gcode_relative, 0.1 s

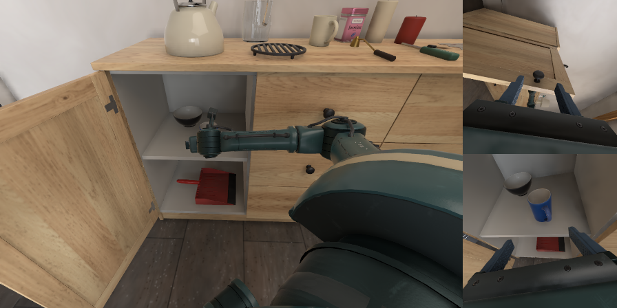R 563 -387 567, 68 -45 -58, -54 -84 1, 110. L 573 269 679, 35 -94 0, 0 0 100, 63. Camera 92 -59 963, 58 -54 -61, -68 -73 0

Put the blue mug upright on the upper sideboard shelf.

M2
